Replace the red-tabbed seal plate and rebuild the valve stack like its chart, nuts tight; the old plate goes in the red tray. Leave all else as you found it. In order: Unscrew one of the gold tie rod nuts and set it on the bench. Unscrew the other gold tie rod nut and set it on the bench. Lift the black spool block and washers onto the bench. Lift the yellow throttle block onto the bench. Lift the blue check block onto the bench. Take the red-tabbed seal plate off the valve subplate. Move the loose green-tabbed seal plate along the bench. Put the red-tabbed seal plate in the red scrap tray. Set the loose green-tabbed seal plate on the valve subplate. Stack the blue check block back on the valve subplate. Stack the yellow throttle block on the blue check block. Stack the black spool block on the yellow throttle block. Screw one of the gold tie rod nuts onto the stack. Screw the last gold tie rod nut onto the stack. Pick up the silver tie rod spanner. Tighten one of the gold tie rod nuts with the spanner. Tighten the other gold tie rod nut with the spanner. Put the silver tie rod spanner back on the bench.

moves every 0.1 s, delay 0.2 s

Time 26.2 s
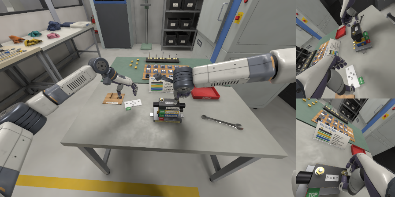C543 R543602361499600500553501585014t518526606i517567608m506543574r490540566l478539560e602525309 L475605374500600500407500462070t515496625i521410626m504410625r488410622l473409609e403573304 E498543

R498500499499557500500
R498500499499551499500
R499500500499542500500e477506509
R500501500499524500500
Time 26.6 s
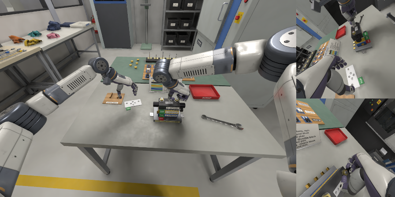C543 R542602360499600501599501517014t518526606i517567608m506543574r490540566l478539560e585525317 L475605374500600500407500462070t515496625i521410626m504410625r488410622l473409609e404573304 E498543

R500500500500509500500
hold
R500500500
Rt500505500i501495500
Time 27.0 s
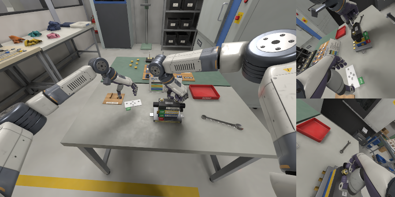C543 R542602360500600500597500477014t518526606i517567608m506543574r490540566l478539560e578528320 L475606374500600500407500462070t515496625i521410626m504410625r488410622l473409609e403573304 E498543

hold
Ri501495500
Rt500502500i500496500
Ri500500499
